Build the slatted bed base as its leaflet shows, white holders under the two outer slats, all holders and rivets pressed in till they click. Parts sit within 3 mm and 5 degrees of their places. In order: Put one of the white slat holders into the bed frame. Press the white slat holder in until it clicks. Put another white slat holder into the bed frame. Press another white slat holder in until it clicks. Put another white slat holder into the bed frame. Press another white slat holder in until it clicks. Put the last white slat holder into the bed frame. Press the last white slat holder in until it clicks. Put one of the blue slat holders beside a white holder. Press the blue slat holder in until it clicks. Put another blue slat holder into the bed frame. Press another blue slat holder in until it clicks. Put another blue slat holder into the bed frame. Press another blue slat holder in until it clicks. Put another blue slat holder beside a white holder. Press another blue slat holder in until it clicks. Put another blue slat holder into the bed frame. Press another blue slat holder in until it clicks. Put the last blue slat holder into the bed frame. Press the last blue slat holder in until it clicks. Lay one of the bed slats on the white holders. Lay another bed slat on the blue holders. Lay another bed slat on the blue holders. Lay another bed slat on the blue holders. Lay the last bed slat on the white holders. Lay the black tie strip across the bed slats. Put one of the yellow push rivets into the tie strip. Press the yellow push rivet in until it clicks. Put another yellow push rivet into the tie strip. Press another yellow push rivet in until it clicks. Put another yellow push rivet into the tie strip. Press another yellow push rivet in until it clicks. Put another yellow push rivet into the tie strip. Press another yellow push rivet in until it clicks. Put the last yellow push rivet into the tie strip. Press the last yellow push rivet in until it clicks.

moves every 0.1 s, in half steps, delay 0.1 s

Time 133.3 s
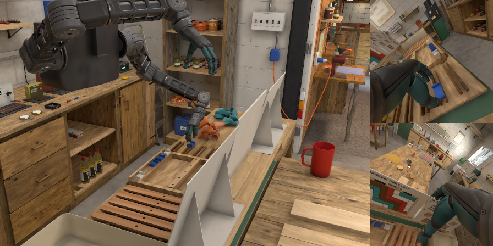C521 R512570565500600501581500441096t515488623i521606624m504606625r487607622e410530540 L513698712496600492539509592056t515488625i524418626m506418625r490460566e449618758

L496528498500504500500
L496532498
L498524499
L500514500
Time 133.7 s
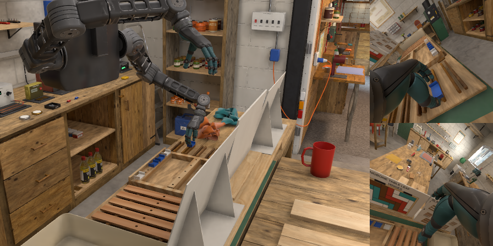C521 R512570565500600501581500441096t515488623i521606624m504606625r487607622e410530540 L512703711496600492541509591056t515488625i524418626m506418625r490460566e450620757

hold
hold
Lt500495500i500505500m500505500
hold
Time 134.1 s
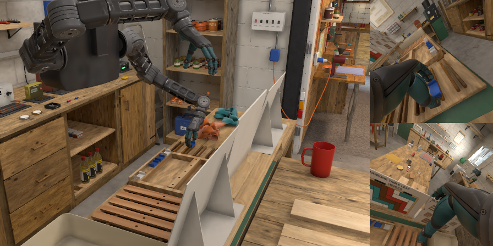C521 R512570565500600501581500441096t515488623i521606624m504606625r487607622e410530540 L512704711496600492541509591056t515488625i524418626m506418625r490460566e450620756

Li500505500m500505500
Lt500496500i500505500m500505500
Lt500495500i500506500m500505500
Lt500500499i500502500m500502500
